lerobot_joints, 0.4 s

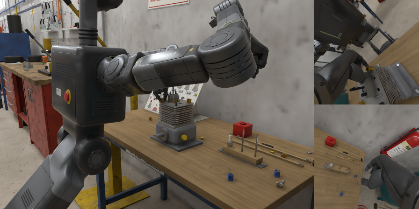R joints 149 78 -114 119 -96 89 -127, 413 -377 1113, 0 0 -100, 97 -26 0, 15, tips 15 26 124, 15 68 125, 6 43 74, -10 41 66, -21 40 59. L joints 91 25 -79 92 127 -98 -110, 371 33 968, 1 -26 -97, 100 4 0, 3, tips 15 -35 124, 15 -61 125, 7 -45 63, -10 -43 56, -22 -42 51. Torso joints 252. Base. Camera -352 -892 1233, 58 78 -24, 80 -60 -1
{"right_j1.pos": 149.0, "right_j2.pos": 77.9, "right_j3.pos": -113.8, "right_j4.pos": 118.6, "right_j5.pos": -96.2, "right_j6.pos": 88.9, "right_j7.pos": -127.5, "right_grip.pos": 15, "right_thumb_x.pos": 14.6, "right_thumb_y.pos": 25.9, "right_thumb_z.pos": 124.0, "right_index_x.pos": 15.0, "right_index_y.pos": 67.7, "right_index_z.pos": 125.2, "right_middle_x.pos": 6.4, "right_middle_y.pos": 43.2, "right_middle_z.pos": 74.2, "right_ring_x.pos": -9.7, "right_ring_y.pos": 40.6, "right_ring_z.pos": 65.6, "right_little_x.pos": -21.0, "right_little_y.pos": 39.5, "right_little_z.pos": 59.2, "left_j1.pos": 90.7, "left_j2.pos": 24.7, "left_j3.pos": -79.4, "left_j4.pos": 92.2, "left_j5.pos": 127.0, "left_j6.pos": -98.2, "left_j7.pos": -109.7, "left_grip.pos": 4, "left_thumb_x.pos": 15.0, "left_thumb_y.pos": -34.6, "left_thumb_z.pos": 124.0, "left_index_x.pos": 15.5, "left_index_y.pos": -61.3, "left_index_z.pos": 124.5, "left_middle_x.pos": 6.8, "left_middle_y.pos": -44.6, "left_middle_z.pos": 62.7, "left_ring_x.pos": -10.1, "left_ring_y.pos": -43.3, "left_ring_z.pos": 55.6, "left_little_x.pos": -21.9, "left_little_y.pos": -41.8, "left_little_z.pos": 50.8, "t1.pos": 251.5, "forward.pos": 0.0, "left.pos": 0.0, "turn_left.pos": 0.0}

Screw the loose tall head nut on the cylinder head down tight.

{"right_j1.pos": 149.2, "right_j2.pos": 77.9, "right_j3.pos": -113.7, "right_j4.pos": 118.6, "right_j5.pos": -96.1, "right_j6.pos": 89.1, "right_j7.pos": -127.5, "right_grip.pos": 15, "right_thumb_x.pos": 14.7, "right_thumb_y.pos": 25.8, "right_thumb_z.pos": 124.0, "right_index_x.pos": 14.8, "right_index_y.pos": 67.3, "right_index_z.pos": 125.2, "right_middle_x.pos": 6.3, "right_middle_y.pos": 43.3, "right_middle_z.pos": 74.5, "right_ring_x.pos": -9.7, "right_ring_y.pos": 40.5, "right_ring_z.pos": 65.7, "right_little_x.pos": -20.7, "right_little_y.pos": 39.5, "right_little_z.pos": 59.3, "left_j1.pos": 91.0, "left_j2.pos": 33.3, "left_j3.pos": -79.4, "left_j4.pos": 102.4, "left_j5.pos": 124.0, "left_j6.pos": -81.3, "left_j7.pos": -88.2, "left_grip.pos": 7, "left_thumb_x.pos": 14.8, "left_thumb_y.pos": -32.0, "left_thumb_z.pos": 124.4, "left_index_x.pos": 15.3, "left_index_y.pos": -63.9, "left_index_z.pos": 125.0, "left_middle_x.pos": 6.8, "left_middle_y.pos": -44.7, "left_middle_z.pos": 62.7, "left_ring_x.pos": -10.1, "left_ring_y.pos": -42.0, "left_ring_z.pos": 55.7, "left_little_x.pos": -21.2, "left_little_y.pos": -40.9, "left_little_z.pos": 51.4, "t1.pos": 250.6, "forward.pos": -0.1, "left.pos": 0.1, "turn_left.pos": 0.0}
